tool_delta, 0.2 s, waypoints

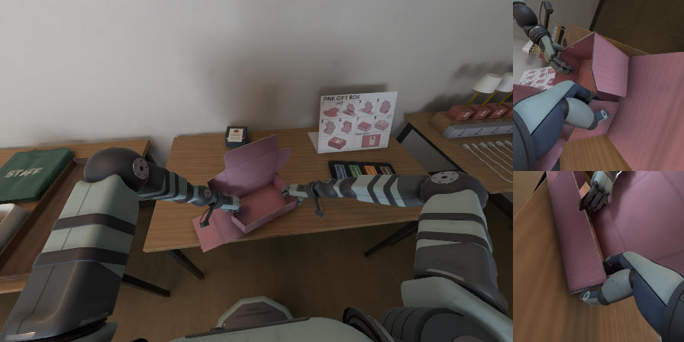R 152 677 414, -9 99 13, -90 -13 41, 50, tips 13 12 106, 17 72 107, 3 77 105, -9 82 101. L -100 683 368, -8 97 24, -99 -4 -14, 0, tips 12 -33 103, 18 -43 104, 4 -41 104, -10 -45 100. Base. Camera 1518, 0 76 65, 100 0 0

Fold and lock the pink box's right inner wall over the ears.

R492498501500506484470t501521495i500487498m500490499r498495501 L502502505499501500500t500474486i499516492m501510494r500499500 B500500500
